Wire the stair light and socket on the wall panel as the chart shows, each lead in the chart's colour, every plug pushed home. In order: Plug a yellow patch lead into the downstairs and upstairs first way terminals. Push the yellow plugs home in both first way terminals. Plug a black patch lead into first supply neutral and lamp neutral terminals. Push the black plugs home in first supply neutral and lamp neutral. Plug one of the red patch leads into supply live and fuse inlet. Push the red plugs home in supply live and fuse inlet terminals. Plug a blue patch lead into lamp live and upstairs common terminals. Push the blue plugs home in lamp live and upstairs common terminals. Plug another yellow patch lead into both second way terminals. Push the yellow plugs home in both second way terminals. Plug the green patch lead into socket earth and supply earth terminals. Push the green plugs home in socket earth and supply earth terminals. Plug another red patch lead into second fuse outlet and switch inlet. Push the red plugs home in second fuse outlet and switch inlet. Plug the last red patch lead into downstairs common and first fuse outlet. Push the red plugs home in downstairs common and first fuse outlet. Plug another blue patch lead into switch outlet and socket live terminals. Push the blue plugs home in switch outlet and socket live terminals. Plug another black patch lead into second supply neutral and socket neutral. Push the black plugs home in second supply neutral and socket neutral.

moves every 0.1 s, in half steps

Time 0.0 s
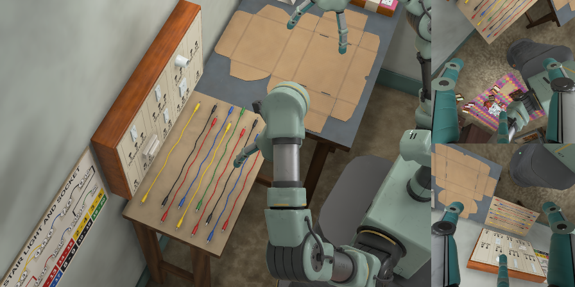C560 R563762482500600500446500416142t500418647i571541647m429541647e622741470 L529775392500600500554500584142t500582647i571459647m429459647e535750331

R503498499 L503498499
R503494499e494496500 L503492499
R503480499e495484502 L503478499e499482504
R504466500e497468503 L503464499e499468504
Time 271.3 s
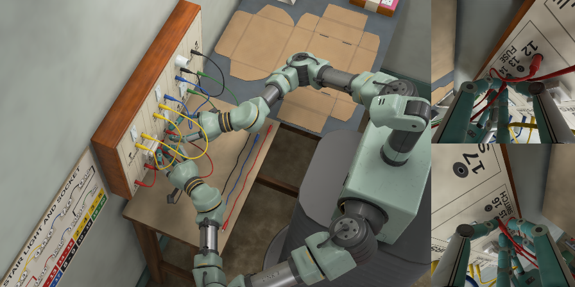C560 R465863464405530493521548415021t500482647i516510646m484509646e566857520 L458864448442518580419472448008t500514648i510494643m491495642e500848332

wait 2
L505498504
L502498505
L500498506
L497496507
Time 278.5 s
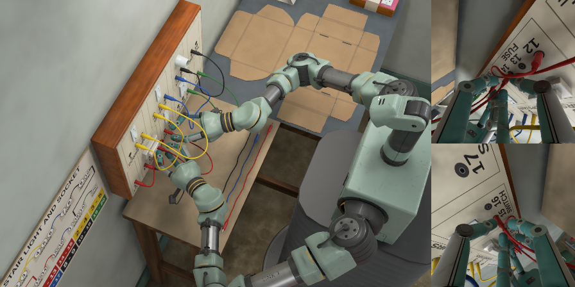C560 R466863464405530493521548415021t500481647i516509647m485509647e567857521 L460864448442518580419471448022t500521648i516491646m484491647e500848331

R507498498 L504496500t500496499
hold
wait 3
R504496500
R507496503
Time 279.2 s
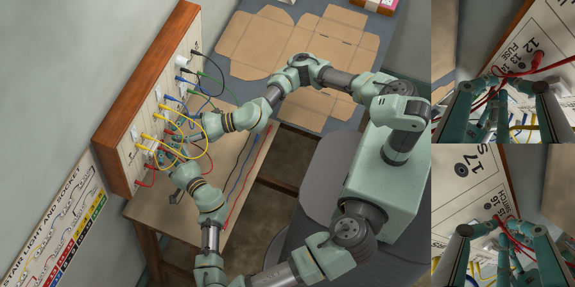C560 R467863463405530493521548415021t500482646i516509647m485509647e567858521 L460864448442518580419471448020t500518647i516491646m484491647e500848331

R512494509
R519492516
R527488524
R542484529 L504498501497496503500
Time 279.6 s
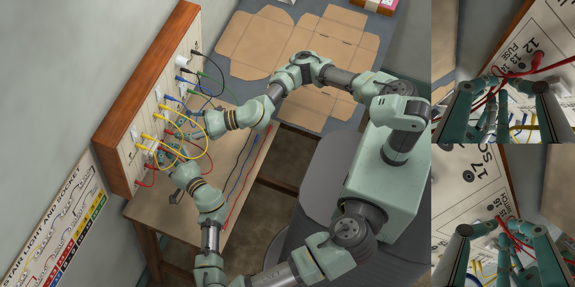C560 R469862466405530493521548415020t500482646i516509647m485509647e570857523 L460864448442518580419472448020t500518647i516491646m484491647e500848331

R551484533 L504498501495492507500
R553484529 L505498504490484513500
R544488524 L505498504488478519500
R529490514 L507498505485472522500
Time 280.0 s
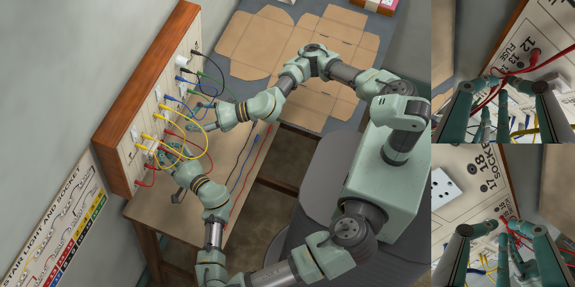C560 R478860471405530493521548415020t500482646i516509647m485509647e577856529 L460864448435518574426463443020t500518647i516491646m484491647e499850334

L507498503484470524500
L506498502484470524500
L503498503486474520500
L495496507490482515500
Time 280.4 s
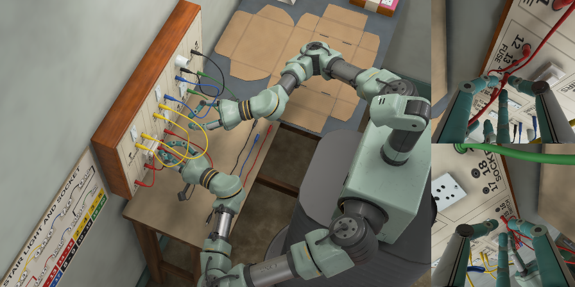C560 R479860472405530493521548415020t500482646i516509647m485509647e578856530 L460864448421514559443448436020t500518647i516491646m484491647e500856344

L491498507494490509500
L486496508
R503498499 L487498506
L490496505
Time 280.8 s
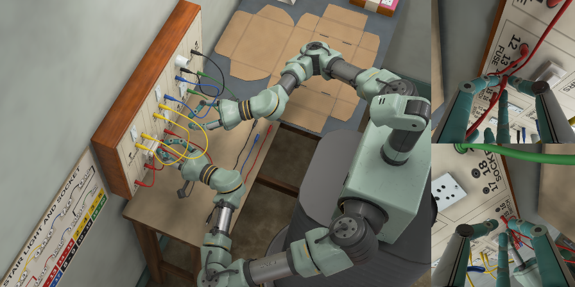C560 R479860472405530493521548415020t500482646i516509647m485509647e578856530 L457864450418512555448444435020t500518647i516491646m484491647e499857347

hold
hold
L503496499500498500500
hold
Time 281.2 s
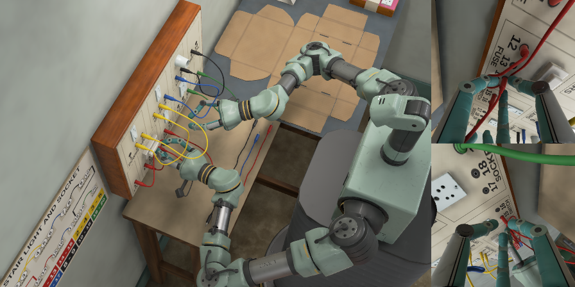C560 R480860472405530493521548415020t500482646i516509647m485509647e578856530 L457864450417512555448444435020t500518647i516491646m484491647e499857348

hold
hold
Lt500494500i496502501m505503500
hold
L503498499t500494500i496502500m505503500
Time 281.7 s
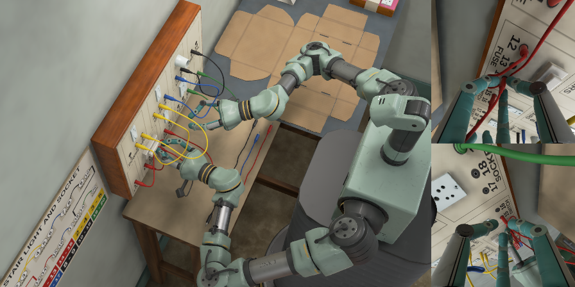C560 R480860472405530493521548415020t500482646i516509647m485509647e578856530 L457864450417512555449444435013t500514647i514492647m487493647e499857348

Lt500494500i494503500m505503500
Lt500499500m505503500
Lt500497499i498501499m502501499
Lt500486493i485509491m515509491
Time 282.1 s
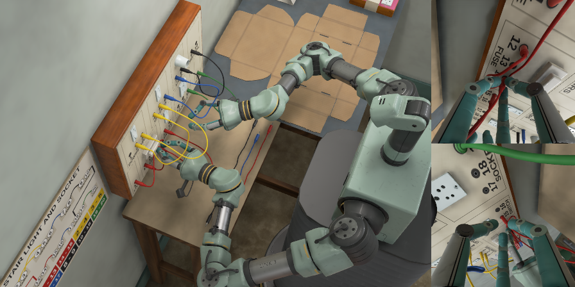C560 R480860472405530493521548415020t500482646i516509647m485509647e578856530 L457864450417512555449444435008t500512648i511494648m490495648e499857348

Lt500476486i474515480m526515480
Lt500471481i467519472m533519472
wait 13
L507498498
L510498497
